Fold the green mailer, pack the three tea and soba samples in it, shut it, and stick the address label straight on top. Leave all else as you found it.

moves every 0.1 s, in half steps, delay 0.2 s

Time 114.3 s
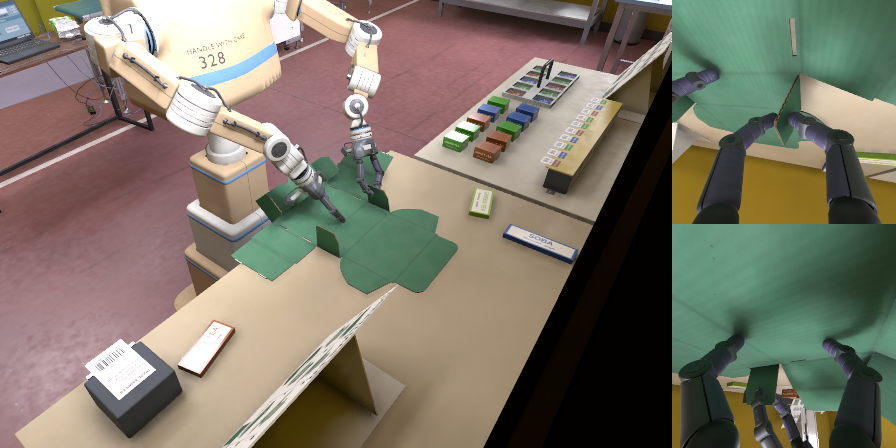C540 R497704514549584524458499591093t500445646i500554646e425609476 L526693519523585452568522570007t500512646i500489647e519617605

Lt500497500i500505500
L496498502t500494497i500509495
Lt500486492i500522487
Lt500478486i500532478
Lt500477487i500532479
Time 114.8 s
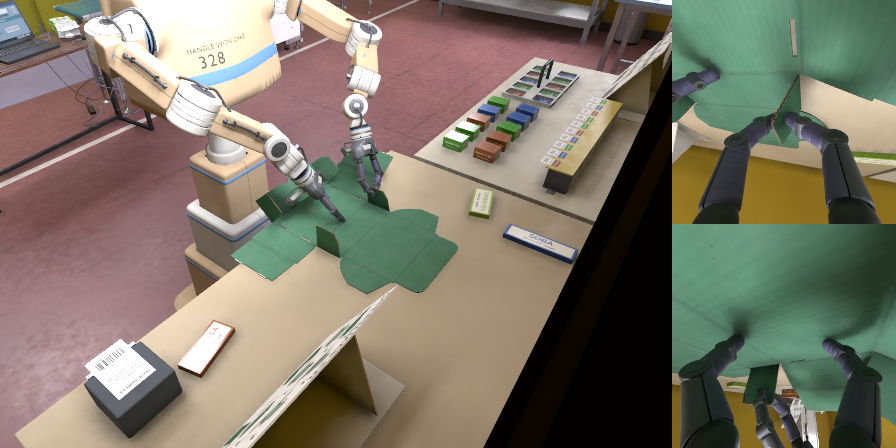C540 R497704514549584524458499591093t500445646i500554646e425609476 L526693519523585452568522571000t500509646i500492647e519617606

hold
L494494505t500479488i500532479
L492492519501502506500
L485490532503504514500
L475492533506506518500
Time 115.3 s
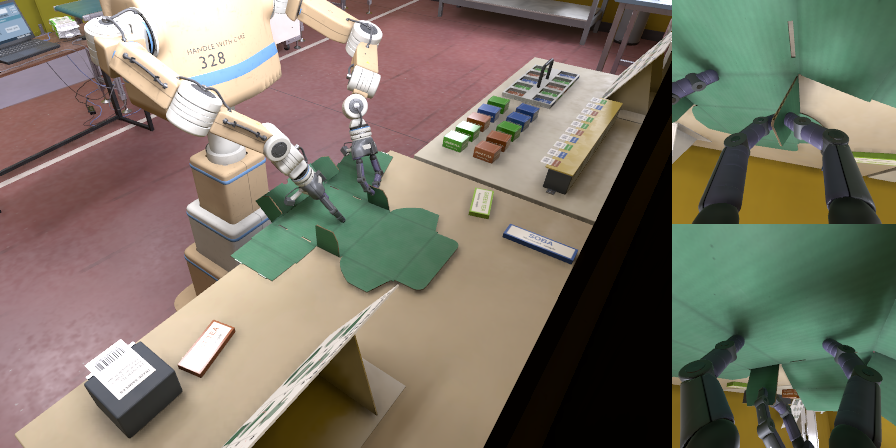C540 R497704514549584524458499591093t500445646i500554646e425609476 L525693521522585452567522570000t500507645i500493646e520617607

L467498529508506517500
Ri500497501 L462506526508506517500
Rt500502501i500491502 L462512524510506517500
Rt500505501i500487502 L462522526512506517500
Ri500486502 L464530524512504517500
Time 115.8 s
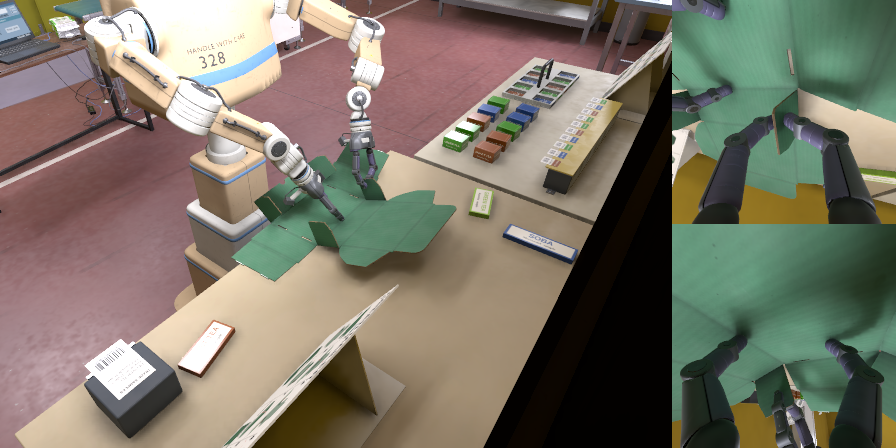C540 R497704514548584523457500590092t500448646i500557646e425609476 L520692527509589455567528569000t500506644i500493646e521616610

Rt500506500i500485501 L466540523513504515500t500482490e492508485
L476544520513504513500t500485492
Rt500504500i500487501 L483544514511502509500t500487494i500536477
Rt500502501i500490501 L491542509509502507500t500486493
Rt500499501i500493501 L498540504
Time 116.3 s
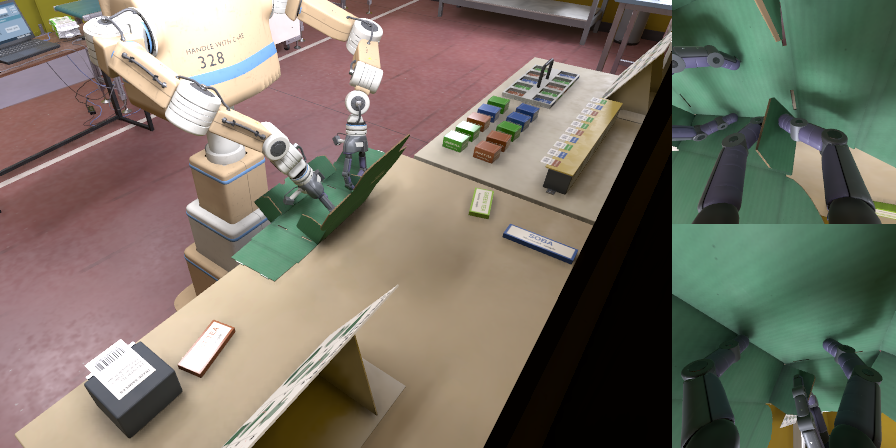C540 R496704514549584523458500591086t500451646i500554646e425609476 L512699532497593464565529570000t500501641i500489647e520618608

Rt500498501i500495501 L504534500
Rt500497500i500497501 L506524499
Ri500499501
Rt500497500i500500501
R496514496
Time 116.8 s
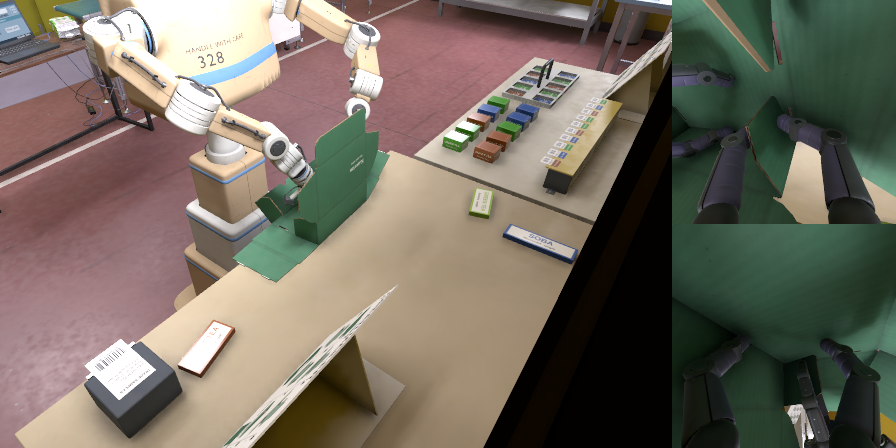C540 R497704514549584523458500591083t500451646i500551646e425609476 L511703532495594465565530569000t500500640i500488647e519619607

R492502497t500496500i500501500
R482464498t500489501i500508501
R472422501t500482501i500516501
R468396505t500482500i500519500
R464398501500498500500t500486499i500515499
R458412486502494496500t500490498e460434456
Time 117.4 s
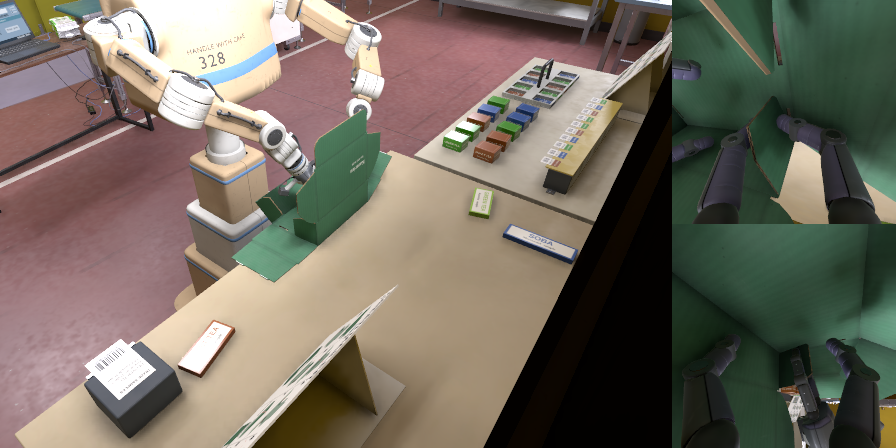C540 R493694514548585522458500591110t500436647i500563648e423603472 L512703531494593465565530570000t500499640i500488647e519619607

R451432467505490493500t500496499e438450444
R438456444509486489500e409474434
R431472428511482487500t500501500
R426480421511480485500
R428486421510480483500 L497516506
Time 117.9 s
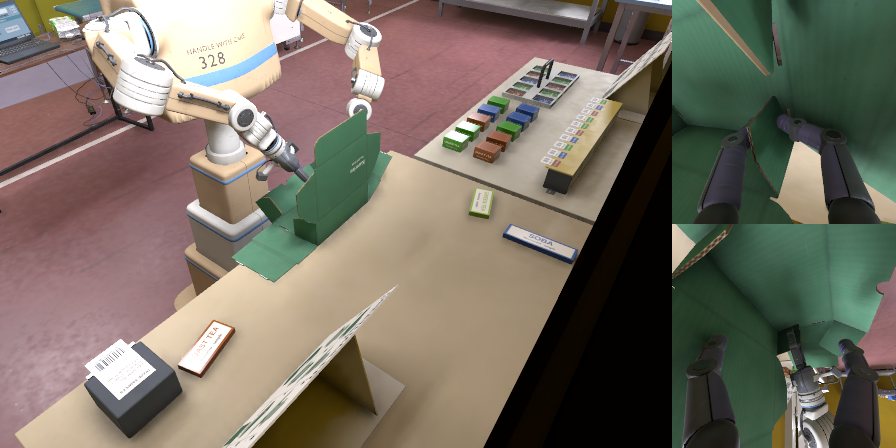C540 R478676504552579531449500586126t500425646i500574646e403589455 L512703531495593465565530570000t500499640i500488647e519619607

R432492418512478483500e383526469
R434502416515476485500e404528481 L497516508504500500500
R436510416513476485500e429522493
R444518423510476483500e452532499
R464538441508480479500
